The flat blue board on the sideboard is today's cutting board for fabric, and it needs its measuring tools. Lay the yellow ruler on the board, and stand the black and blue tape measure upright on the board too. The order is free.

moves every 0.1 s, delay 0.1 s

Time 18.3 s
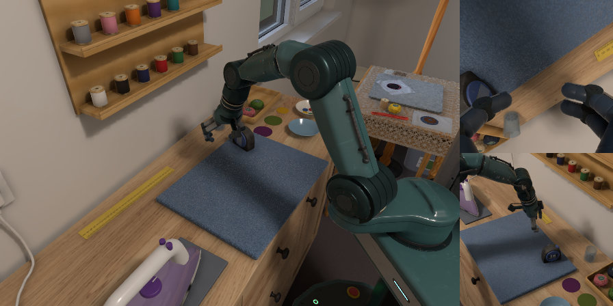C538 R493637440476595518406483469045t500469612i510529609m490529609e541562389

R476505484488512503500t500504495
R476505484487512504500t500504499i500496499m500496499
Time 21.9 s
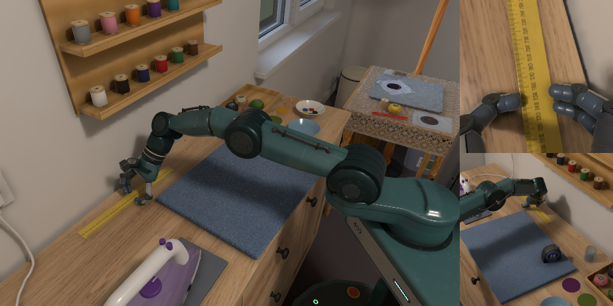C538 R434662408451581467427482566025t500479609i510516609m490522611e512604401

Rt500500498i500498498m500494497
Rt500505497i500495497m500491496
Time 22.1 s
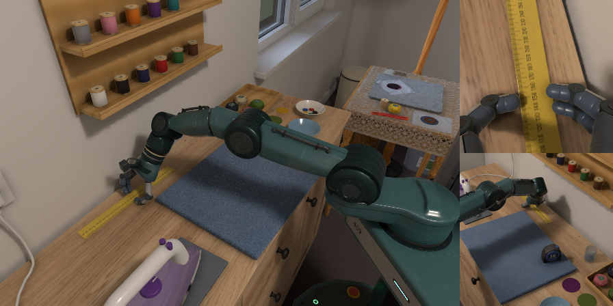C538 R434663408451581467427482566026t500477607i510515609m490521610e512605401

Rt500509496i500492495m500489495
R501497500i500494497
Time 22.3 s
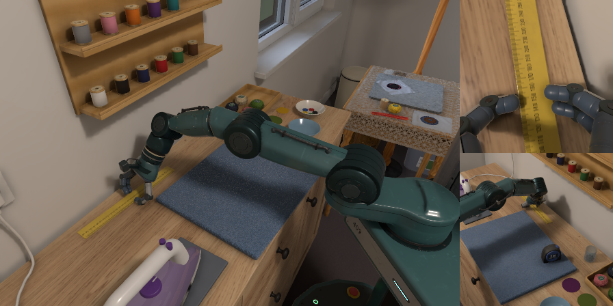C538 R434663408451581467427482566024t500478607i510513607m490521609e512604401

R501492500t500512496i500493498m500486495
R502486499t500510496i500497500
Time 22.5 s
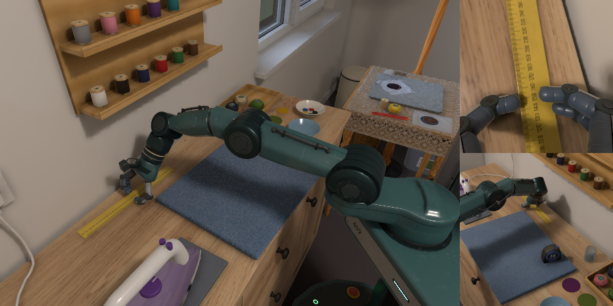C538 R434662408451581467427482566022t500478607i510508605m490521610e512604401

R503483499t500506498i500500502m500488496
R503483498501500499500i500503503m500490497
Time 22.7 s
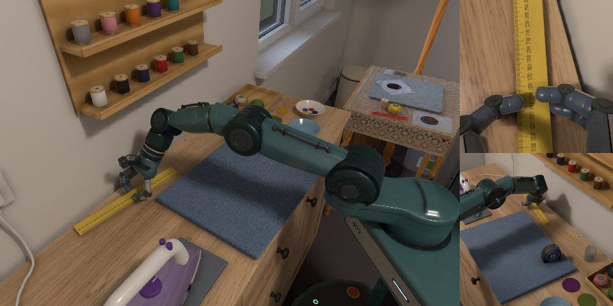C538 R434659408451581467427482566011t500484605i510506605m490514608e512602401

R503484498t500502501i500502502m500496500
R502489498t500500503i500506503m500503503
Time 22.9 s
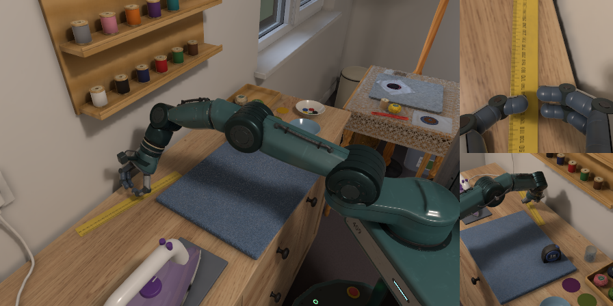C538 R434655408451581468427482566008t500485606i510508607m490509607e513599400

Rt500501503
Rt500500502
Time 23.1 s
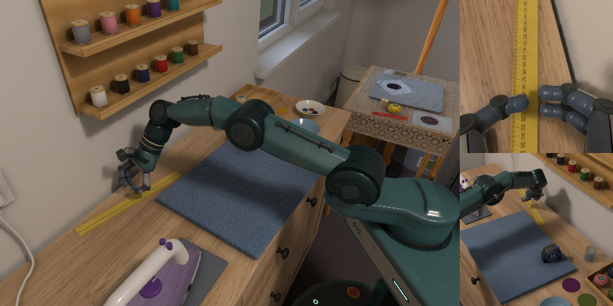C538 R434654408451581468427482566011t500486608i510511609m490511608e513598400

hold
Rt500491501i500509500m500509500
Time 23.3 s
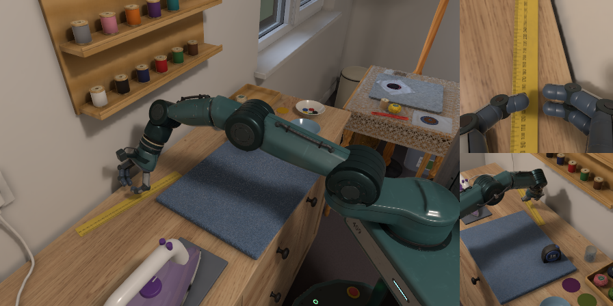C538 R434654408451581468427482566012t500486608i510513609m490513609e513598400

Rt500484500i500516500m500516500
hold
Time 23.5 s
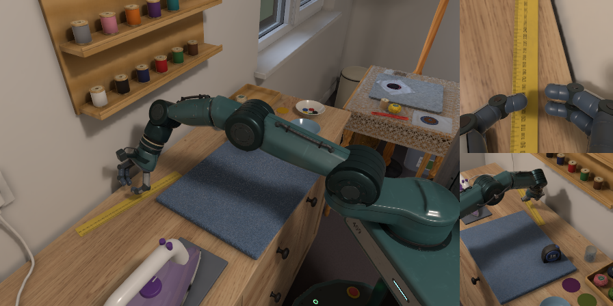C538 R434654408451581468427482566026t500479609i510519609m490519609e513598400

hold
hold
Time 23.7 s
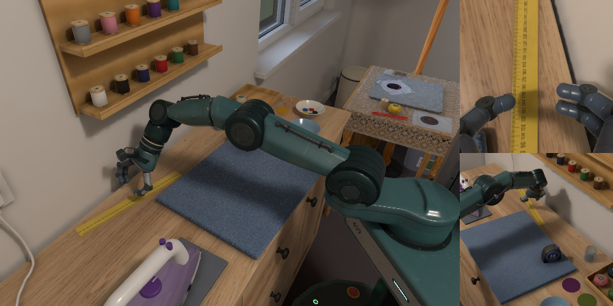C538 R434654408451581468427482566039t500472608i510526609m490526609e513598400

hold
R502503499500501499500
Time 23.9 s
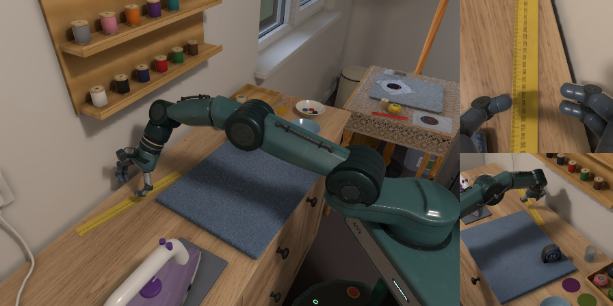C538 R434654408451581468427482566043t500470608i510528609m490528609e513598400

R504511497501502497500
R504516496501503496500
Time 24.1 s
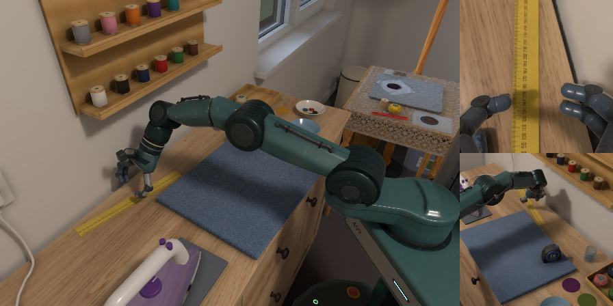C538 R435655408452582469427483567044t500470608i510529609m490528609e513598400

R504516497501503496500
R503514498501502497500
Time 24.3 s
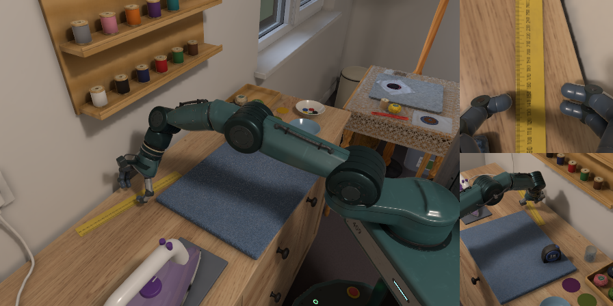C538 R436660407455584471429486569044t500470608i510529609m490528609e512599398

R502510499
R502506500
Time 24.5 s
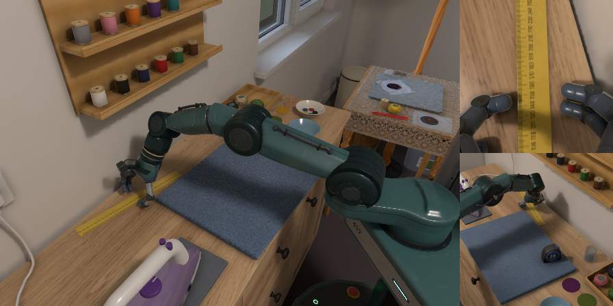C538 R436662407456585471429486569044t500470608i510529609m490528609e512600398

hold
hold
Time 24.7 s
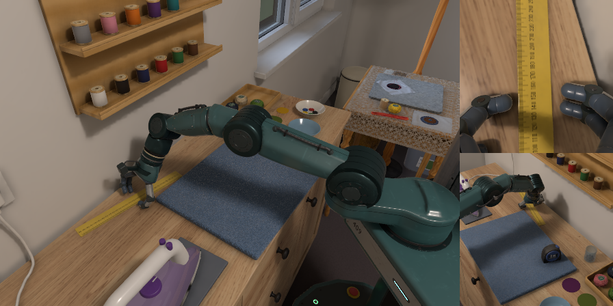C538 R436663406455585471429486569043t500471607i510529609m490528609e511601398

Rt500501501i500499500m500499500
R501502501t500510501i500491500m500491500
Rt500512501i500488500m500488500
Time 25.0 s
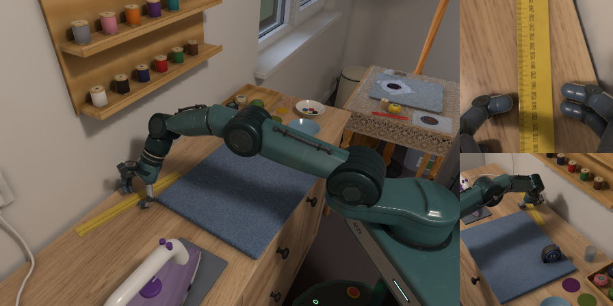C538 R436663406456585471429486569043t500471607i510529609m490528609e511601398

Ri500488500m500488500
Rt500506501i500495500m500495500
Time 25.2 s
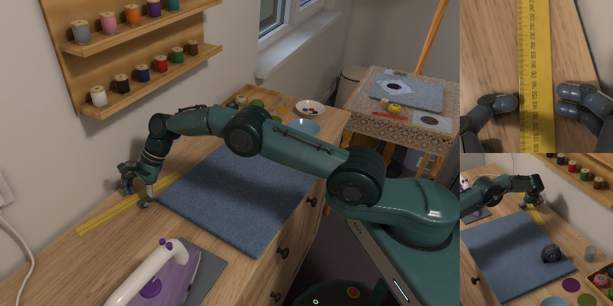C538 R436663406456585471429486569030t500478608i510522609m490522609e511601398

Rt500494500i500495500m500500499
Rt500497499i500498499m500496498
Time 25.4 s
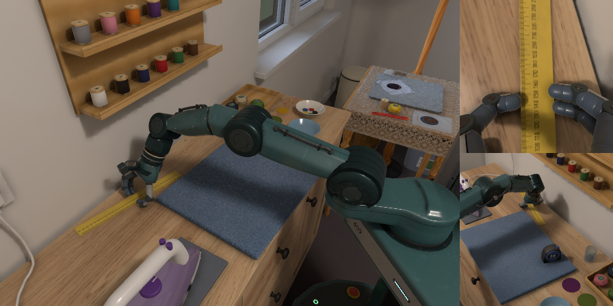C538 R436663407456585472429486569025t500479609i510517609m490522610e511601398

Rt500502497i500495497m500492496
Rt500500499i500499498m500495498
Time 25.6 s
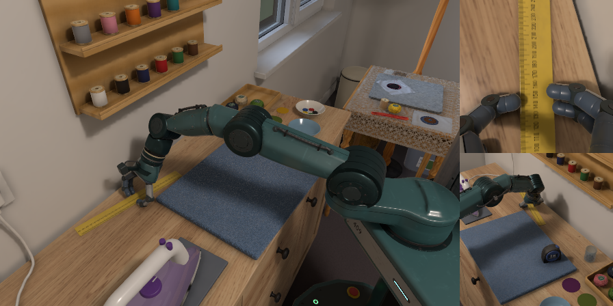C538 R436663407455585472429486569025t500478607i510515609m490521609e511601398

Rt500503499i500497499m500494499
Rt500503500m500493499
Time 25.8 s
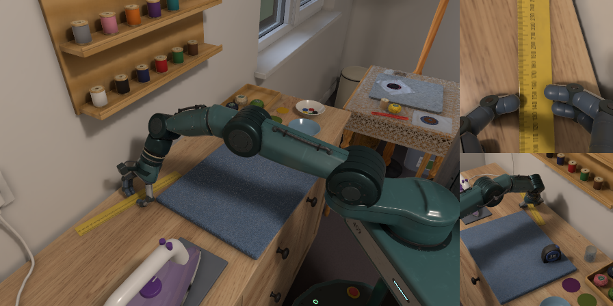C538 R436663407455585472429486569024t500478607i510513607m490520608e511601398

Rt500504500i500497500
Rt500505499i500497500m500492498
Rt500506499i500497500m500491498
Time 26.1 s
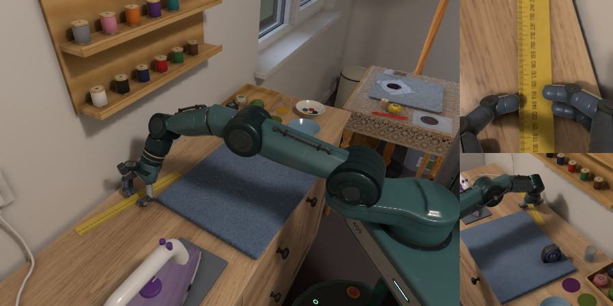C538 R436663407455585472429486569023t500478607i510511607m490520609e511601398

R501499499t500507498i500497499m500490497
R501494499
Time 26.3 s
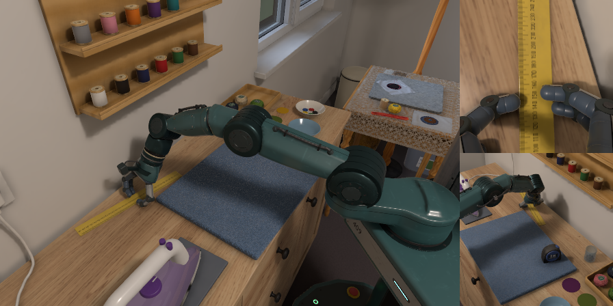C538 R436663407455585472429486569022t500478608i510510607m490520609e511601398

R501489499t500508497i500497499m500488496
R502485500t500509496i500497499m500487495
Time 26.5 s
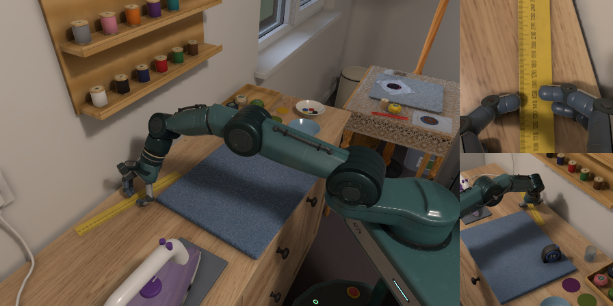C538 R436662406456585472429486569021t500479608i510508607m490520610e512599398

R503483499500500499500t500506497i500500501m500489496
R503482498
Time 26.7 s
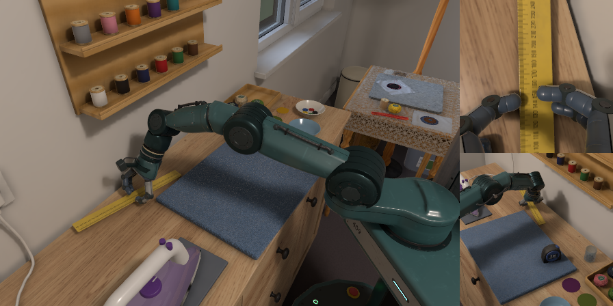C538 R436659407456585472429486569020t500479609i510507606m490520611e512598398

R503486498
R502493499501500500500
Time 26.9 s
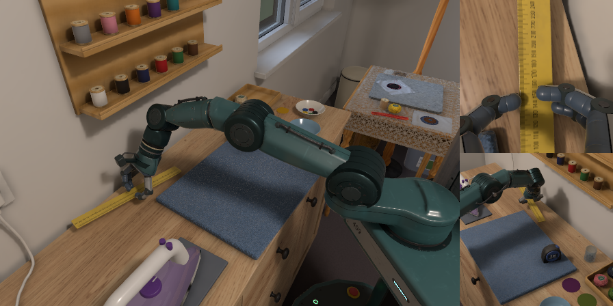C538 R436656406456585472429487569020t500479609i510507607m490520611e512596397

hold
hold
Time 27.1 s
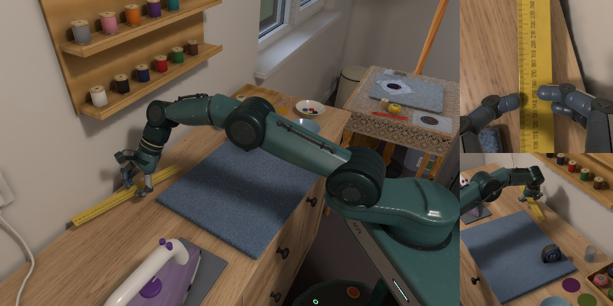C538 R437654406456586472429486569020t500479609i510507607m490520611e512595397

R513498500500499500500
R527497500500498500500
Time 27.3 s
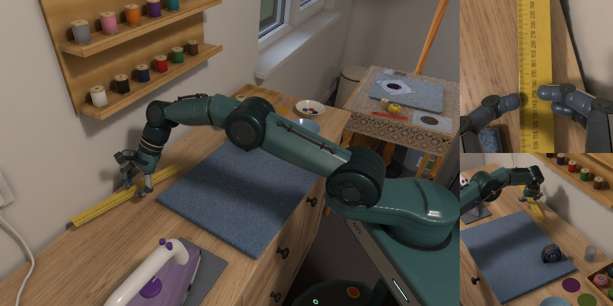C538 R436654406457586472429486569021t500479609i510508607m490520611e512595397

R539495498500497499500
R546495498500497499500t500508496i500499499m500488495
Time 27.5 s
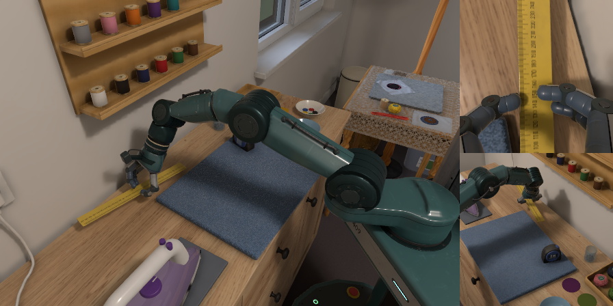C538 R442654406457586472428486568021t500479609i510508607m490520611e515589396

R550495499501496499500t500509496i500498499m500487495
R551495501501496499500t500510495i500497498m500486494
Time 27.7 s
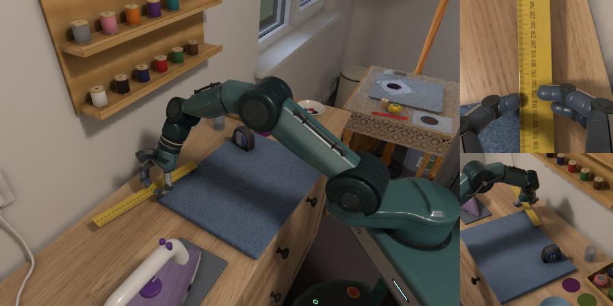C538 R454652406458586471426486566020t500479609i510507607m490520611e523577394

R551496503500496499500t500511494i500497498m500485493
R550497505500496499500t500512494i500497499m500483492
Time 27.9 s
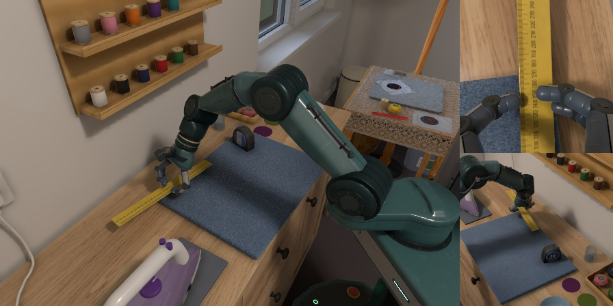C538 R466651407459586470424486564019t500479609i510506606m490520611e529572393

R550499509500496499500i500498499
R550500512500497499500t500513493i500497499m500481491
